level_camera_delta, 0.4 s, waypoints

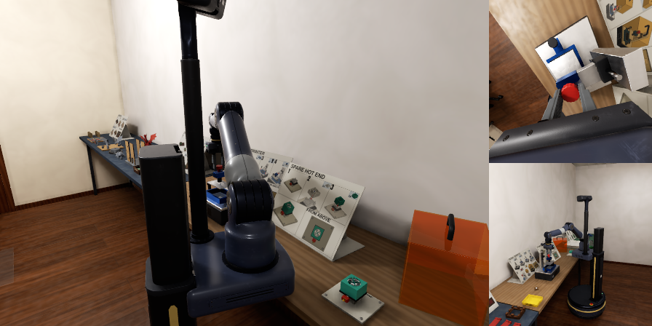R -129 396 1362, 0 100 0, 89 0 45, 32. Base. Camera 649, 0 27 96, 100 1 0

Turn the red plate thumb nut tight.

R500500500500501500515
